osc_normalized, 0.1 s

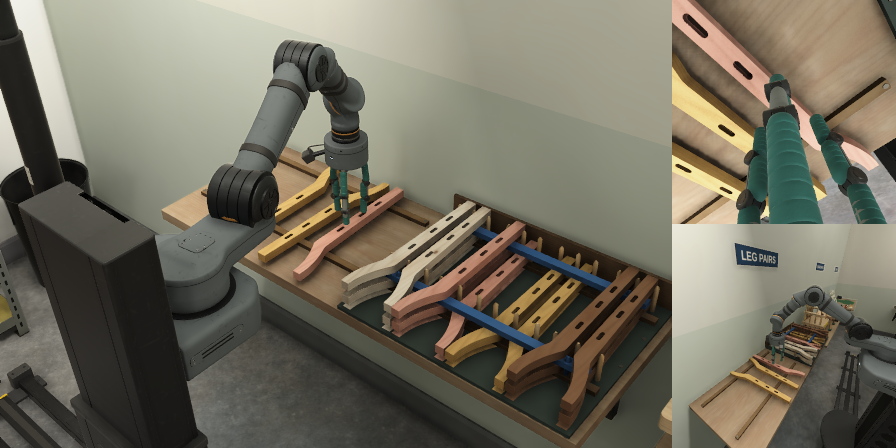R 625 153 80, 0 0 -100, 2 -100 0, 57. Base. Camera -531 -949 1159, 58 58 -57, 68 -73 -5

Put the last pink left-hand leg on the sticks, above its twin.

[-0.003, -0.005, -0.032, -0.001, 0.001, 0.007, 0.11, 0.000, 0.000, 0.000]
